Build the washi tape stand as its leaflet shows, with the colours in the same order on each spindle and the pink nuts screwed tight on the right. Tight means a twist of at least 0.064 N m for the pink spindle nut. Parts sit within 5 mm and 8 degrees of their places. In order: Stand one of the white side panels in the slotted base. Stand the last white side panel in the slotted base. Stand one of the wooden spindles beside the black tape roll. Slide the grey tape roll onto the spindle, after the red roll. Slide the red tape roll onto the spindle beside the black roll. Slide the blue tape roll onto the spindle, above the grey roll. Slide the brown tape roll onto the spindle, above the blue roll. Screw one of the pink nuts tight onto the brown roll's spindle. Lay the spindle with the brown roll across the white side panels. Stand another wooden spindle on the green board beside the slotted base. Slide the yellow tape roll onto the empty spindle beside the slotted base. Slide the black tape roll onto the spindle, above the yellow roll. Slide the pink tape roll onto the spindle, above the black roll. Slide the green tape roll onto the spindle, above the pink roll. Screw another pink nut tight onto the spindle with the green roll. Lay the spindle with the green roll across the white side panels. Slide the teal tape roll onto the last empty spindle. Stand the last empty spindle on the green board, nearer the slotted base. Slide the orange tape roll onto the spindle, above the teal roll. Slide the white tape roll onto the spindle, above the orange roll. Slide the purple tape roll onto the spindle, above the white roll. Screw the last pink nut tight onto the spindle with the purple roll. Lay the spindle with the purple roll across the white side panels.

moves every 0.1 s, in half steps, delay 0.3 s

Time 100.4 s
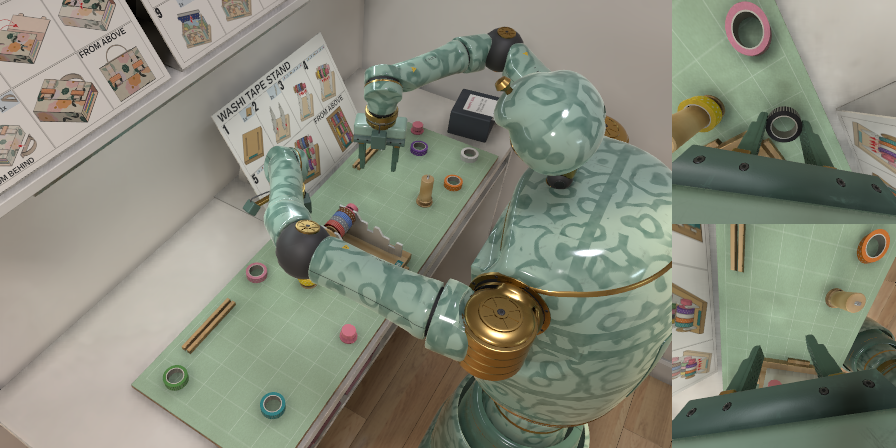C547 R526732508501600500599499485060e591675539 L476752472500600500475500597045e488681403

Re500506500 L511438425498516500500
L511448425498518500500
L511470437498514500500
L508490455498510498500
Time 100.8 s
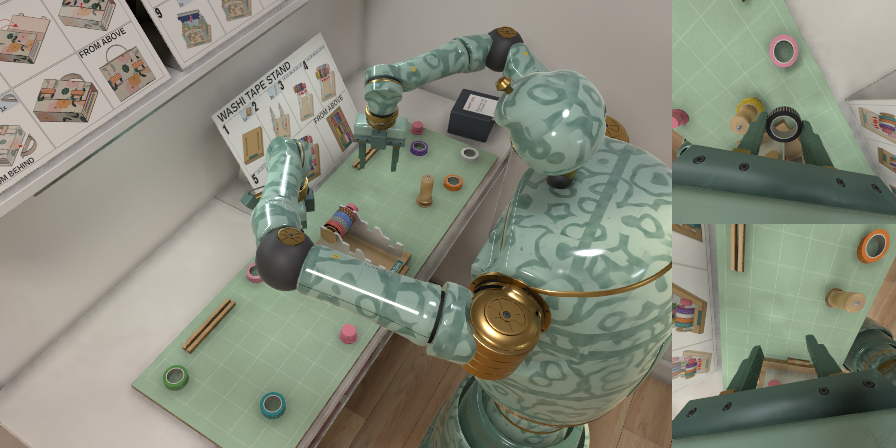C547 R526732508501600500599499485060e591675539 L479737458499600501486499599045e482671387

L504498476
hold
hold
hold
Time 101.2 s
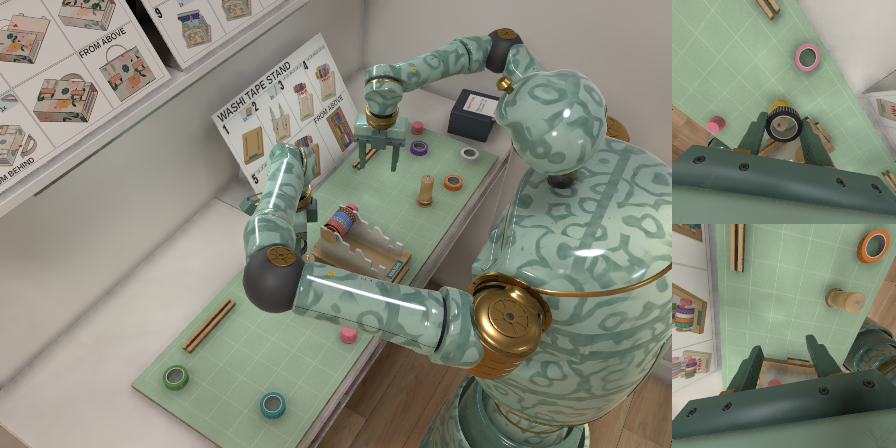C547 R526732508501600500599499485060e591675539 L481733448500600500493500600045e481668377

L522506500
L538514503
L530520503
L514524500
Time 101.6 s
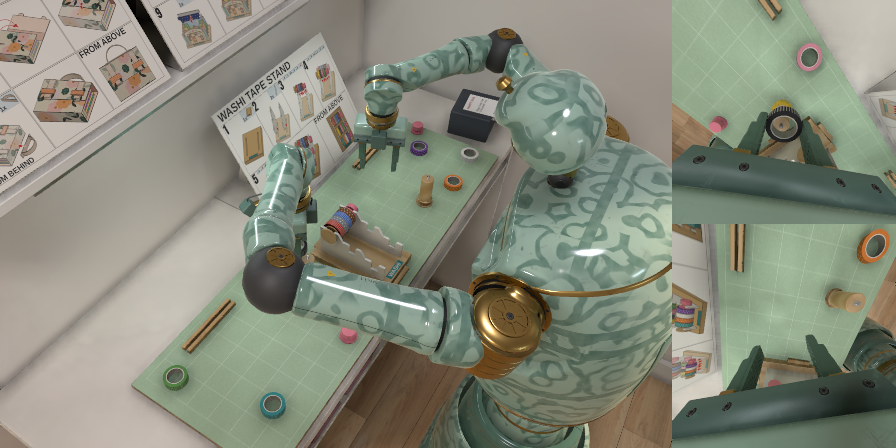C547 R526732508501600500599499485060e591675539 L482734448500600500493500600045e481668377

L504522499
L502520498
L502520500
L500524500
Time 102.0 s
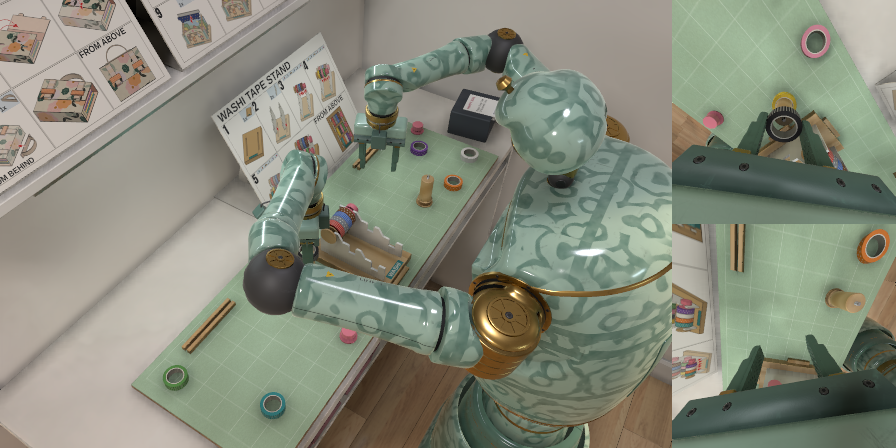C547 R526732508501600500599499485060e591675539 L486739449500600500493500600045e480671379

L500538500
L502552498
L502546498
L500532500
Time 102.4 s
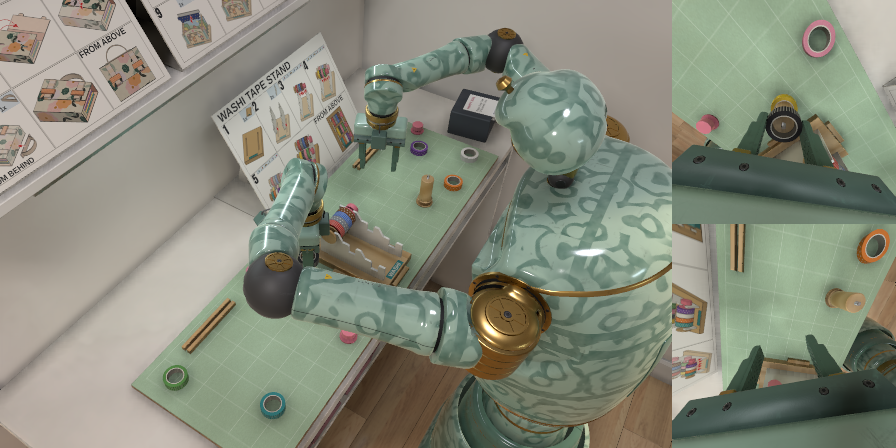C547 R526732508501600500599499485060e591675539 L486745449500600500493500600045e480674379

L500516500
hold
hold
hold
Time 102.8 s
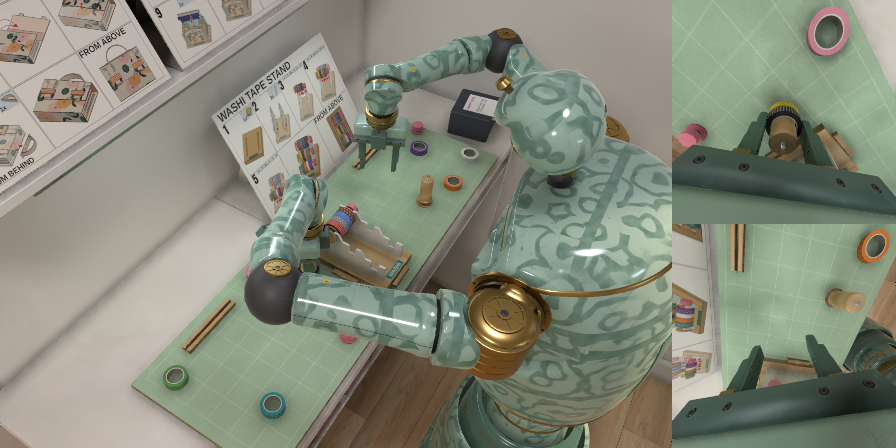C547 R526732508501600500599499485060e591675539 L486753449500600500493500600045e480679380

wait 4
L500500498500500500515
hold
hold
hold
L502494500
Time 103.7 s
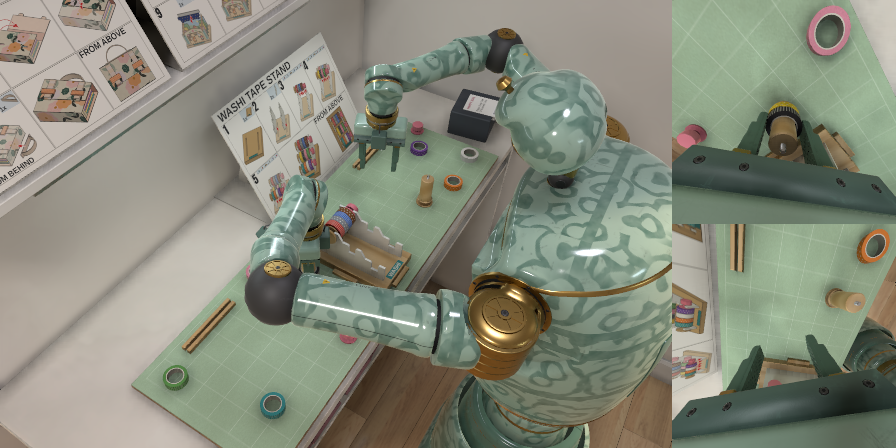C547 R526732508501600500599499485060e591675539 L486753449500600500494500600059e480679380

L500476500
L498458500
L481456503500498500500
L460464507500496500500
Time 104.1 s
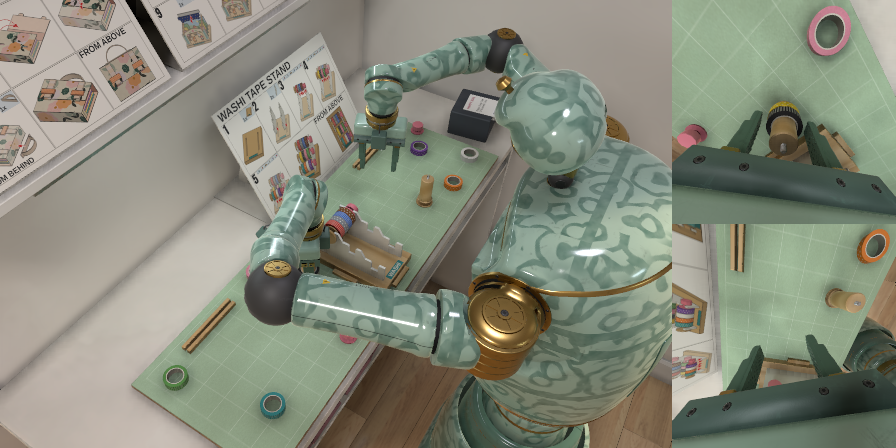C547 R526732508501600500599499485060e591675539 L486751449500600500493500600060e480678380

L435482511500494500500
L414496515500492502500
L408510516500490500500
L414520515500490500500
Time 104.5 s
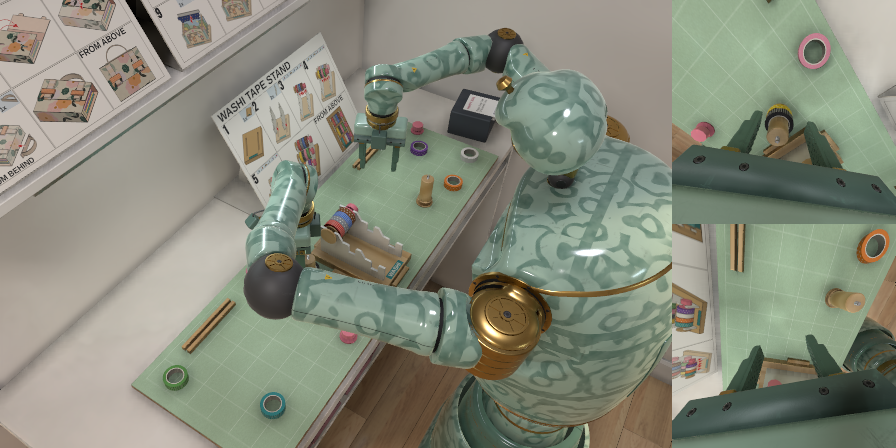C547 R526732508501600500599499485060e591675539 L478744450500600500491500600060e480674380

L437528509500492502500
L460530505
L481518503
L494506501
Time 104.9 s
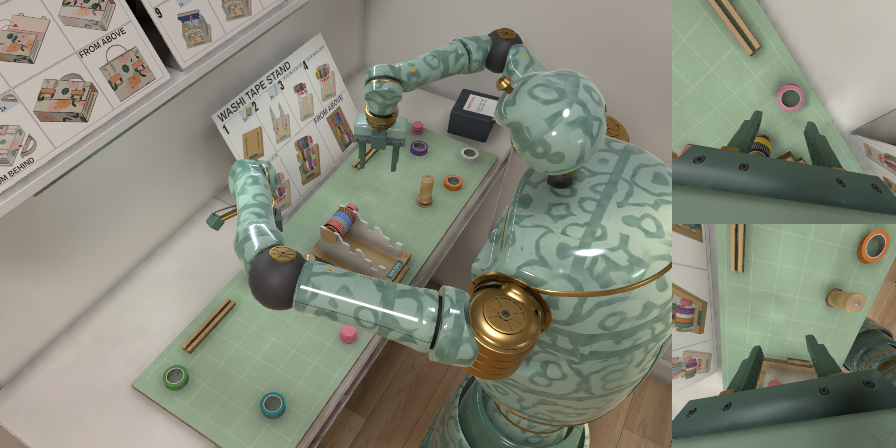C547 R526732508501600500599499485060e591675539 L460747453501600499484501599060e481678386

hold
hold
L502524498502500500500
L502546498
L502550498
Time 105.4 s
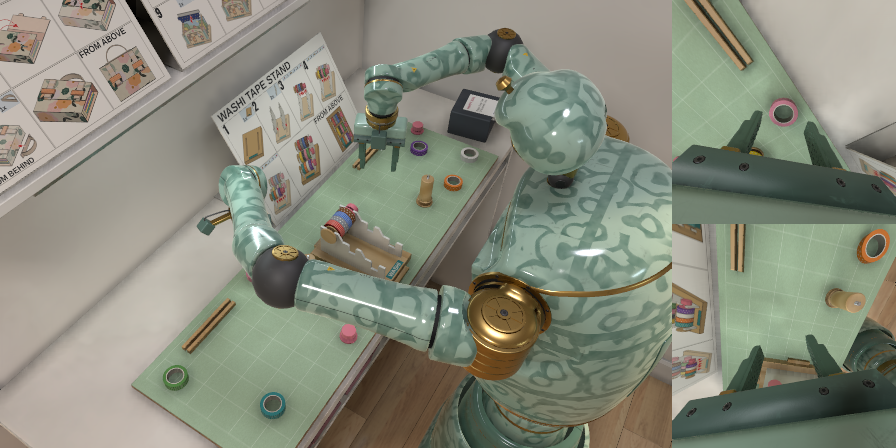C547 R526732508501600500599499485060e591675539 L457750454500600499483501599060e482679388

L502536500
L502518500
hold
hold
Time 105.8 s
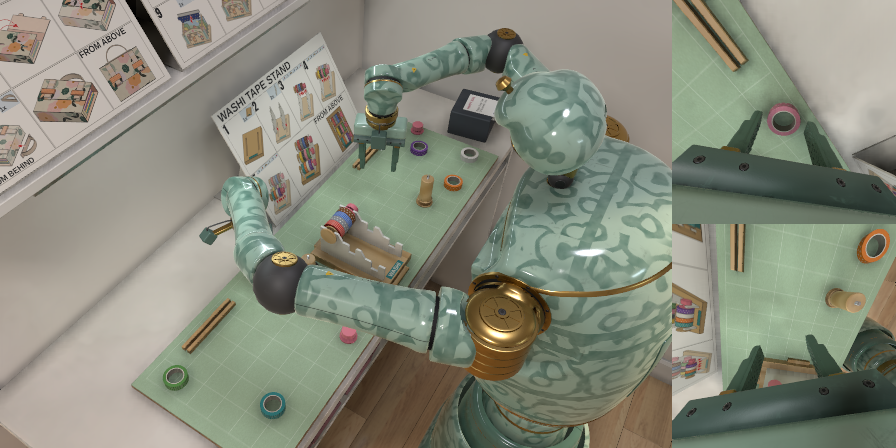C547 R526732508501600500599499485060e591675539 L457759453500600500483500599060e482685388

hold
L500500498500498500460
L500500498500498500460
L500498500500500500460
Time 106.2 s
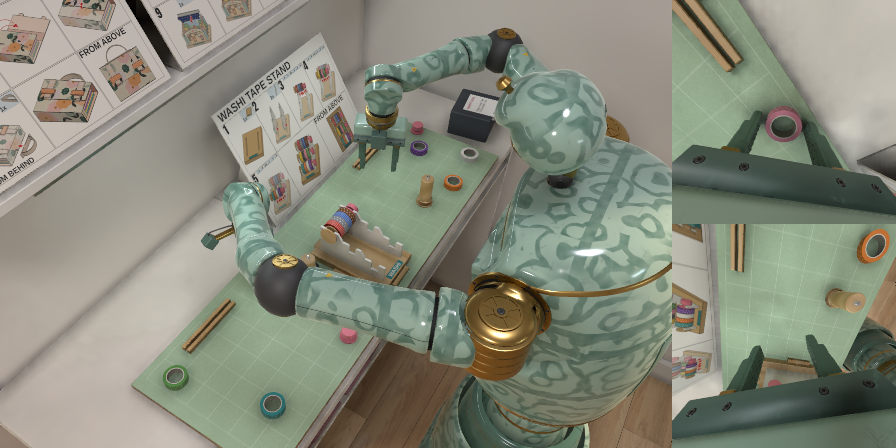C547 R526732508501600500599499485060e591675539 L458760454500600500483500599060e482685388

L502498500500500500490
L502488498500500500490
L504468499500502500490
L517448497500504500500
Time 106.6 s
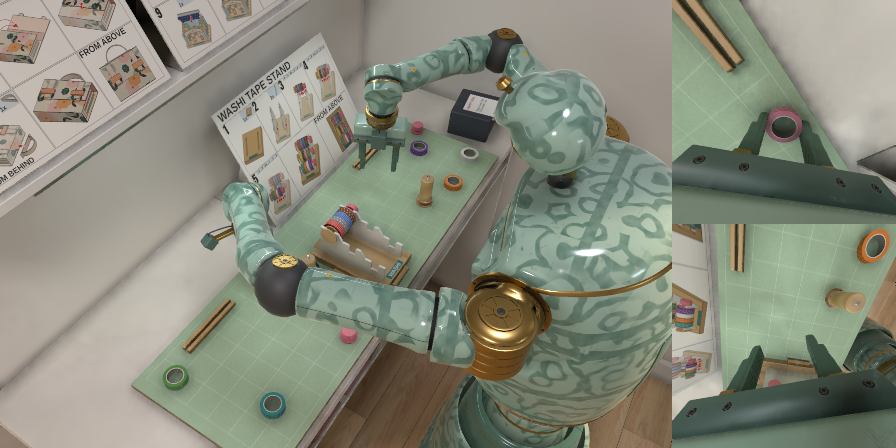C547 R526732508501600500599499485060e591675539 L458760453500600500483500599044e482685389

L534436492500508500500
L547430488500512500500
L557430488500516500500
L561434486498516500500
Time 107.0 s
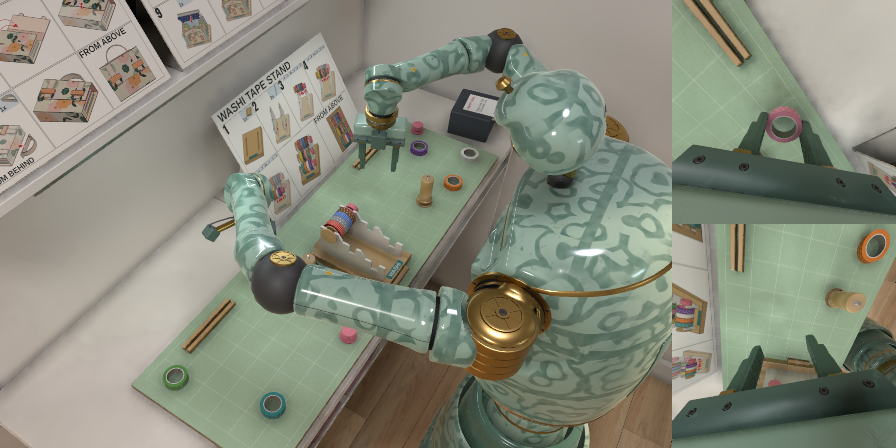C547 R526732508501600500599499485060e591675539 L461751453500600500486499599044e481679385

L564438485498516498500
L557454488498514498500
L544478490498512500500
L529494495
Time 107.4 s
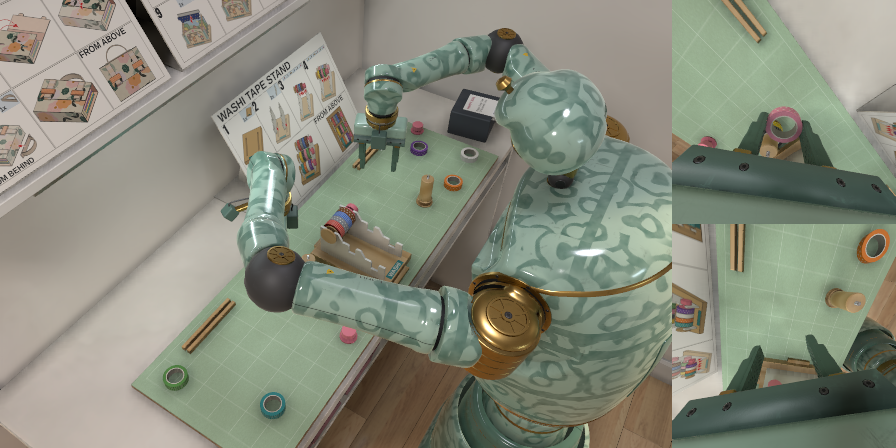C547 R526732508501600500599499485060e591675539 L474736450499600501498499600044e481669379

L513498498500504498500
L504498499500502498500
hold
hold
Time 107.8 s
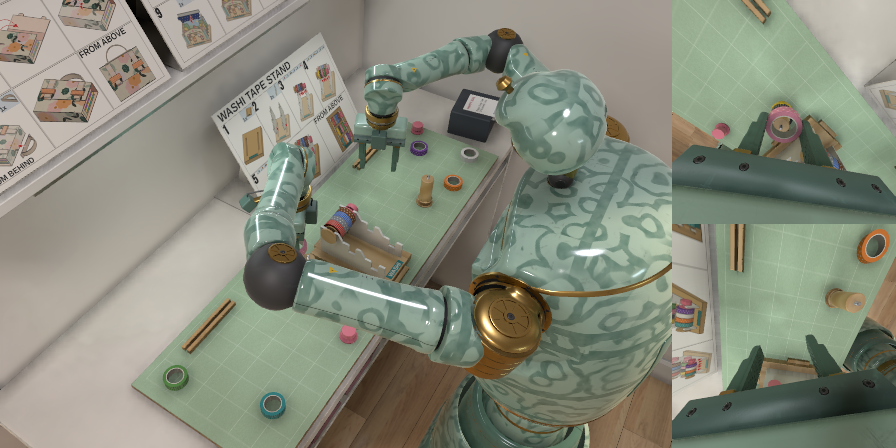C547 R526732508501600500599499485060e591675539 L481733449500600500504500600044e481667378

L523508498
L541518497
L531522499
L512522500
